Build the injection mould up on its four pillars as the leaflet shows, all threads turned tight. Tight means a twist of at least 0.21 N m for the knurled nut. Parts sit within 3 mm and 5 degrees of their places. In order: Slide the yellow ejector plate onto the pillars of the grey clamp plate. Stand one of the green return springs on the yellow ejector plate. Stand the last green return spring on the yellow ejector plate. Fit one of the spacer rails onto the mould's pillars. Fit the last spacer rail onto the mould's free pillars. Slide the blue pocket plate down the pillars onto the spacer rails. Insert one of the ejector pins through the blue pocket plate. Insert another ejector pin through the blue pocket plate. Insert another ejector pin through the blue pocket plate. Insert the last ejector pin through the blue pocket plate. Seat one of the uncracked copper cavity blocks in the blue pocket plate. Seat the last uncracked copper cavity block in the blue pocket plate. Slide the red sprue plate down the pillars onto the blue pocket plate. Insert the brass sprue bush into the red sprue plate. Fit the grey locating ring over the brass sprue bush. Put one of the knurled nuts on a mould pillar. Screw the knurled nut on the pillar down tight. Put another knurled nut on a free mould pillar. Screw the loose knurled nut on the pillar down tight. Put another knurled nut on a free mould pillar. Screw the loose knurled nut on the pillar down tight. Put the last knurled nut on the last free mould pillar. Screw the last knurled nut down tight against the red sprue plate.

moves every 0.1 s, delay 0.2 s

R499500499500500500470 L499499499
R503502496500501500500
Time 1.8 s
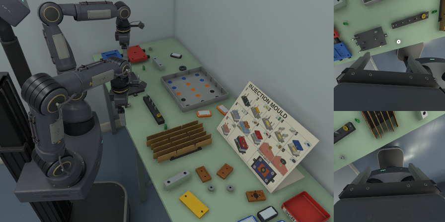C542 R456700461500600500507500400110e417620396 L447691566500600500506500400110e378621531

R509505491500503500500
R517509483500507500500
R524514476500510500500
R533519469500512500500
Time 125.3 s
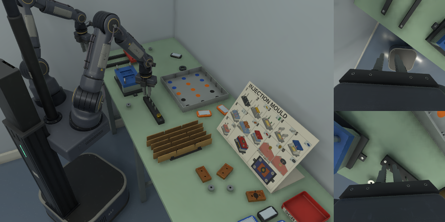C542 R471753560500600500594500465010e436631529 L373729636500600500580499440030e323629591

hold
hold
R499490499
R499480499
R499467500
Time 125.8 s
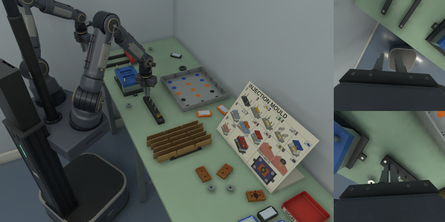C542 R471753560500600500594500465005e436631529 L373729636500600499580499440030e323629591

R498459502500501500500e484485479
R494454508500502500500e481486481
R489455515500503500500e481490485
R486465519500504500500
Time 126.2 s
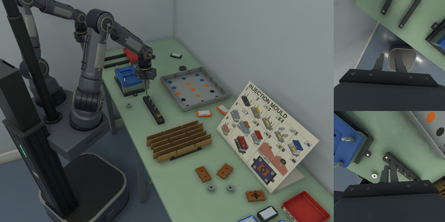C542 R470739561501600501593500464005e431626522 L373729636500600499580499440030e323629591

R486476520500505500500
R484480525500505500500 L500499499
R480481530500506500500
R474483540500508500500
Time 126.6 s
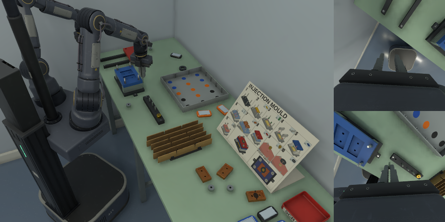C542 R465725569501600501591499459005e424623517 L373729636500600499580499440030e323629591

R469487548500510500500
R466493553500510501500e477515535
R466498552501510501500
R468505547501509500500
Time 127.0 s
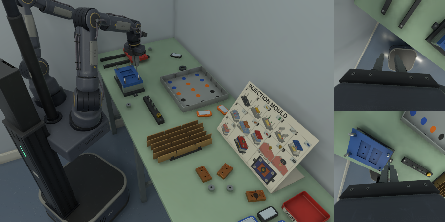C542 R454719587501600500585499448005e417625525 L373729636500600500580500440030e323629591

R473512539501508500500
R483522526501506500500
R491529514
R497529505
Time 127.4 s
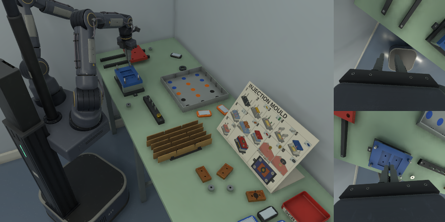C542 R442722606501600500578499438005e409633539 L372729636500600500580499440030e323628591

R500522500
R501511499
hold
hold
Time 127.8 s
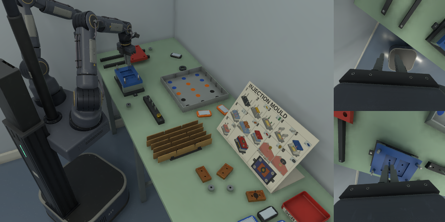C542 R440733609501600500577500437005e408638545 L372729636500600499580499440030e323628591

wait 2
R500499498500501500500
R501499498
hold
R501500498
hold
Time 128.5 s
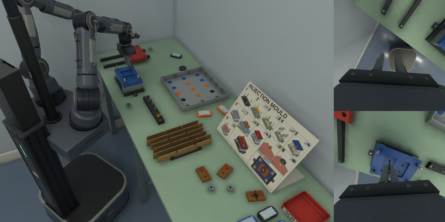C542 R440733608501600500577500436005e409638546 L372729636500600499580499440030e323628591

hold
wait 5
R500504499
R500509499
R500512499
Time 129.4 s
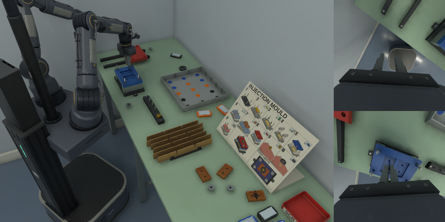C542 R441733608501600500577500436005e409638546 L372729636500600499580499440030e323628591

R500510499
R500506499
hold
hold
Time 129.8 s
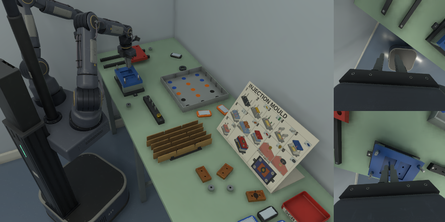C542 R441738608501600500577500436005e409640547 L372729636500600499580499440030e323628591

hold
R500505498
R500512498e499507507
R500516499e499509508
R501516499e501508508
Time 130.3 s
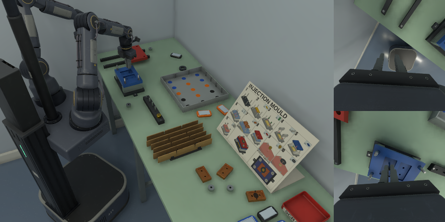C542 R441739608501600501577500436005e409640548 L372729636500600499580499440030e323628591

R500514499e502507507
R500511498e502506506
R500506498e501504504
R500501499e501502502
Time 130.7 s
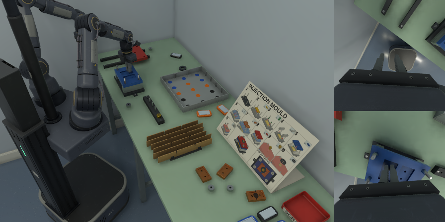C542 R441746608501600500577500436005e409643551 L372729636500600500580499440030e323629591

Re501501501
hold
R500499499500499501510
R500499499500499501509
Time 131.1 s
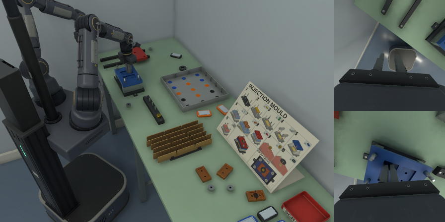C542 R441747608501600500577500436005e409644551 L372729636500600499580499440030e323629591

R500499499500500500500
hold
hold
hold
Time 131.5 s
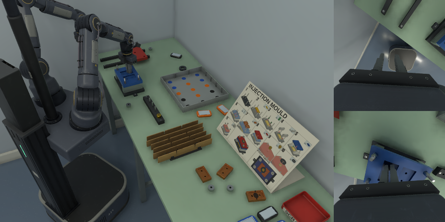C542 R441747608500600500577500436011e410644551 L372729636500600499580499440030e323629591

R501498499
R501491499
R501482498
R501471496
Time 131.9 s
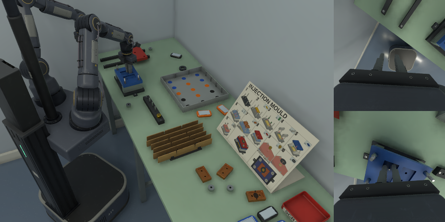C542 R441747608500600500577500436014e410644551 L372729636500600499580499440030e323629591

R503464492500499500512
R510466483500497500500e502482480
R517475472500495500500e506481478
R525486460500494500500
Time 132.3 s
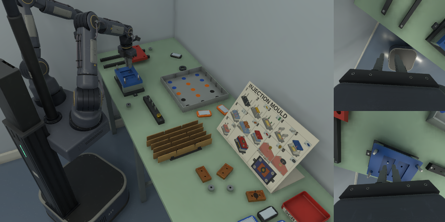C542 R442735607500600501578500437014e410639546 L372729636500600499580499440030e323629591

R530494452500492500500
R533499447500491500500
R533500446500491500500
R533502445499491500500
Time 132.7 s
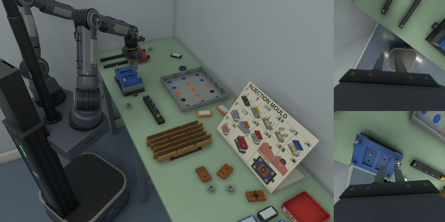C542 R452730590500600501584500445026e414630535 L372729636500600499580499440030e323629591

R532504447499491500500e520491474
R532507447500491500500e519493475
R529508451500492500500e519495478
R525510458499493499500
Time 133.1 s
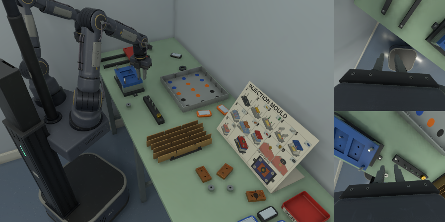C542 R466731567500600501590501457026e424625522 L373729636500600499580499440030e323629591

R519512468499495499500
R511515481
R505515491500499500500
R501509498
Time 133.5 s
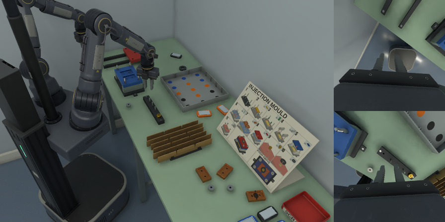C542 R475736552500600500594500465026e431623514 L373729636500600499580499440030e323629591

hold
hold
hold
hold
hold
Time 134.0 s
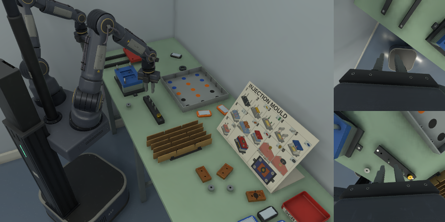C542 R476739551500600500594500466026e433624516 L373729636500600500580499440030e323629591

hold
R499500500
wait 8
R499507498
R498516498
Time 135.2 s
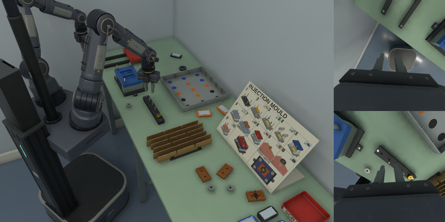C542 R476739551500600500594500466026e433624516 L373729636500600500580499440030e323629591

R498522498
R499524499
R500522499
R499517499
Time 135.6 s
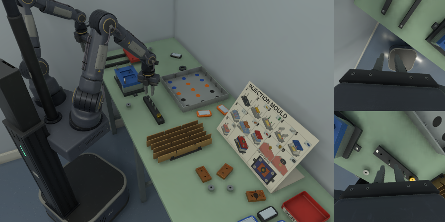C542 R475745551500600500594500466026e435626520 L373729636500600500580499440030e323629591

R499510499
hold
R500500499
hold
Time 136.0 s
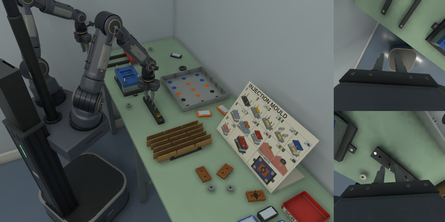C542 R475753551500600500594500466026e439630524 L373729636500600500580499440030e323629591

R500499499500500500474
hold
hold
hold
hold
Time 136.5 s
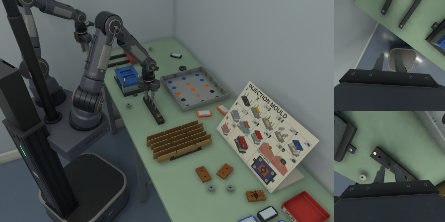C542 R475753550500600500594500466022e439630524 L373729636500600500580499440030e323629591

hold
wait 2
R499491499
R499480499
R499467500
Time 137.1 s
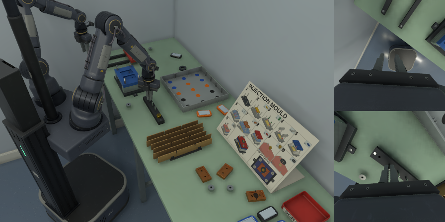C542 R475753550500600500594500466005e439630524 L373729636500600500580499440030e323629591

R497458503
R490455511500502500500e477487480
R483457520500504500500
R477465527500505500500
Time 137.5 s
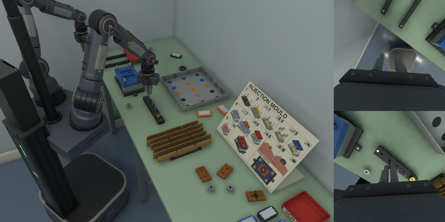C542 R475741551500600500594500466005e434625516 L373729636500600499580500440030e323629591

R475474531500506500500
R470479538500507500500
R464480544500508500500
R461484548500508500500
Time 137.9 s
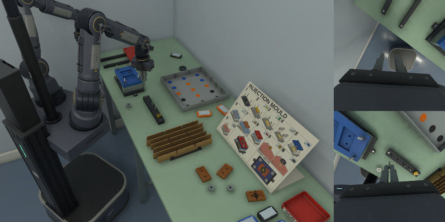C542 R467726561500600501591500459005e424622513 L373729636500600499580500440030e323629591

R460489549500509501500e474509530
R459493551500509501500e473513533
R459497550501509500500e475516533
R464505544501508500500e479518531
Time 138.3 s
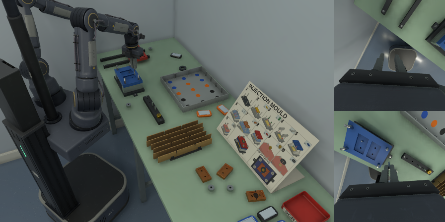C542 R451719581500600500586500448005e415624522 L373729636500600500580500440030e323629591

R469512537501507500500
R479522526501505501500
R489529513
R496528504
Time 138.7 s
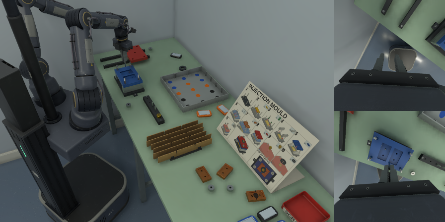C542 R436721601501600500579499439005e405631536 L372729636500600500580499440030e323629591

R499522500500500500500
R501511499
hold
hold
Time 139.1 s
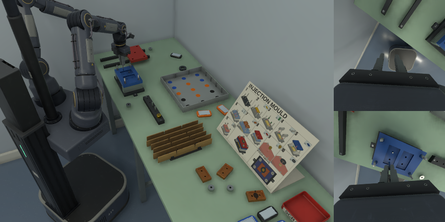C542 R433732605500600500578500437005e404636542 L372729636500600499580499440030e323629591

hold
hold
hold
R501499498
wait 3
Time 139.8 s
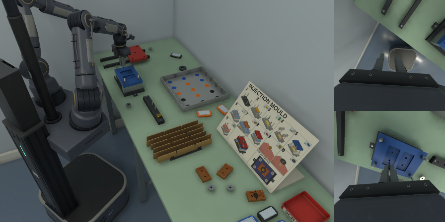C542 R433733605500600500578500437005e404636542 L372729636500600499580499440030e323629591

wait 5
R500504499
R500510499
R500513499
R500511499
hold
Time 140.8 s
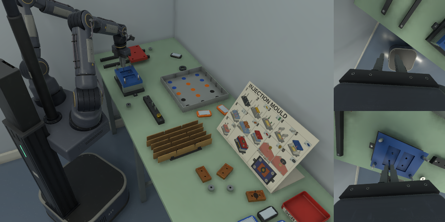C542 R433735605500600500578500437005e404637543 L372729636500600499580499440030e323629591

hold
hold
R500506499
R500513499
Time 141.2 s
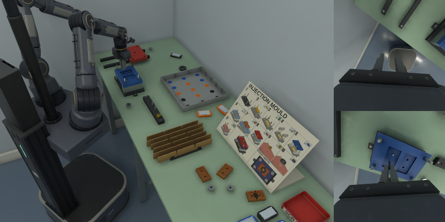C542 R433738605500600500578500437005e405638544 L372729636500600499580499440030e323629591

R500517498500501500500
R500515499
R500514498
R500512499
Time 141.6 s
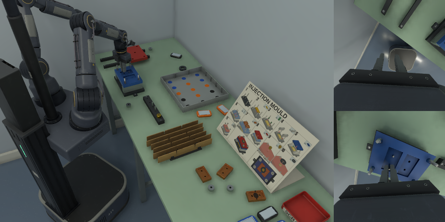C542 R433743605500600500577500436005e405639546 L372729636500600499580499440030e323629591

hold
R500501499
hold
hold
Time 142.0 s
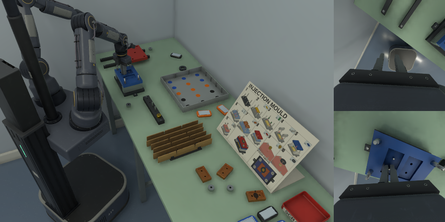C542 R433747605500600500577500436005e405641549 L372729636500600499580499440030e323629591

R500500498500500500510
R500500498500500500509
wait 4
R501494500
R501487499e496496496
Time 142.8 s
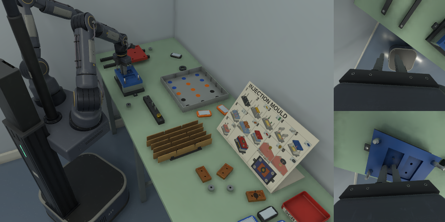C542 R433748605500600500577500436014e405641548 L372729636500600499580499440030e323629591

R501476498
R502466495500499500500
R507465489500498500512
R515470479500497500500
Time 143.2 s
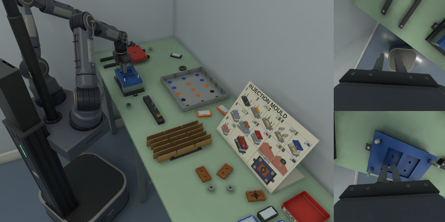C542 R433742605500600500577500436014e404639546 L372729636500600499580499440030e323628591

R522481469500496500500
R528490461500494500500
R533497455500493500500
R536500452500493500500e520486474
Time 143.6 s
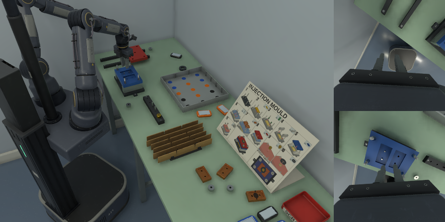C542 R439730597500600500580500439026e407632537 L372729636500600499580499440030e323628591

R536501450500493500500
R537502448500492500500
R537503449500492500500
R537504450499493499500
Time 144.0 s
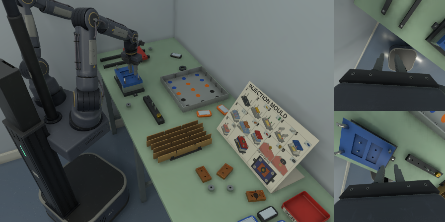C542 R453730577500600501585501448026e416625525 L372729636500600499580499440030e323629591

R535505451499493499500
R534506452500493500500e520498480
R530507458500494500500e517500485
R525509465499495499500
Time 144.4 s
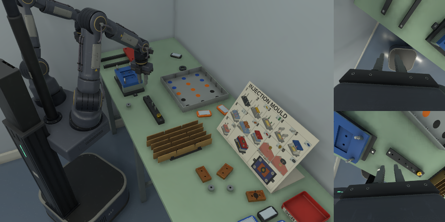C542 R468732557500600500591500458026e427622513 L373729636500600499580499440030e323629591

R516511477499497499500
R508514488500498500500
R503513496
hold
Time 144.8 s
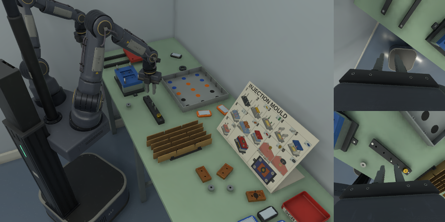C542 R478736542500600500594500465026e433622509 L373729636500600499580499440030e323629591

hold
hold
R499499499
hold
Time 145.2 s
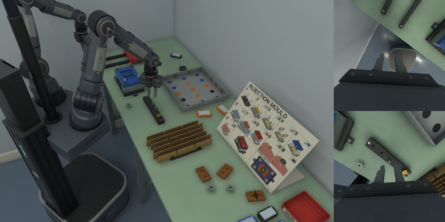C542 R479739541500600500594500466026e435623510 L373729636500600500580499440030e323629591

R498500500
hold
hold
R500499499
hold
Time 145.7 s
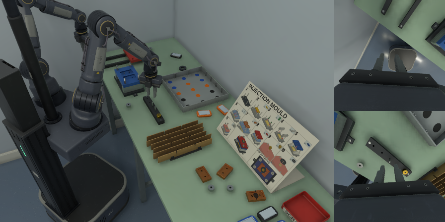C542 R479739541500600500594500466026e435623510 L373729636500600500580500440030e323629591

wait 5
R500508499
R500516499
R500522500
R500524499
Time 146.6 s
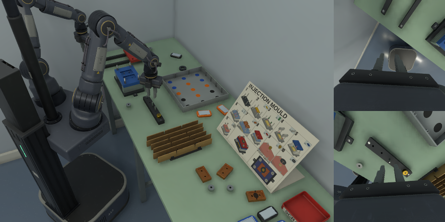C542 R479742541500600500594500466026e436624511 L373729636500600500580499440030e323629591

R500523499
R499517499
R499509500
R500503499
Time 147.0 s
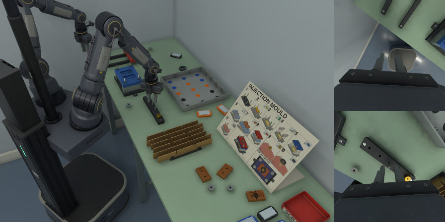C542 R479751541500600500594500465026e441628518 L373729636500600500580499440030e323629591

hold
hold
R499499500500500499474
hold
R499500499500500500500
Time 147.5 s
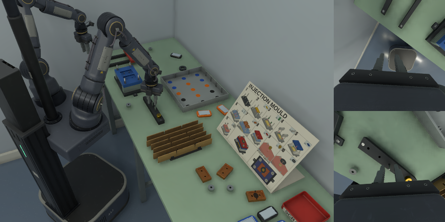C542 R479753541500600500594500465026e442629519 L373729636500600500580499440030e323629591

hold
R500499499
hold
hold
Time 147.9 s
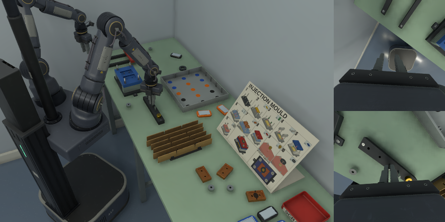C542 R479753541500600500594500465005e442629519 L373729636500600500580499440030e323629591

hold
R500491499
R500481499
R499469500
R497461503500501500500
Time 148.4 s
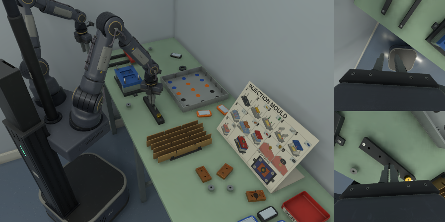C542 R479751541500600500594500466005e441628518 L373729636500600499580500440030e323629591

R492457511500502500500e477487482
R486457521499504500500
R478466533499506500500
R472474543500508500500
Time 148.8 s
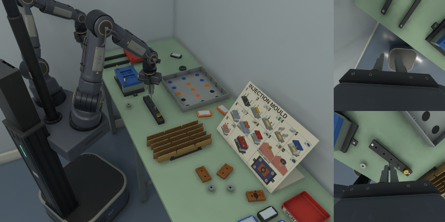C542 R477734545501600501593500464005e433623510 L373729636500600500580500440030e323629591

R468478549500509500500
R468479551500509500500
R468483550501509501500
R468487550501509501500e478508528
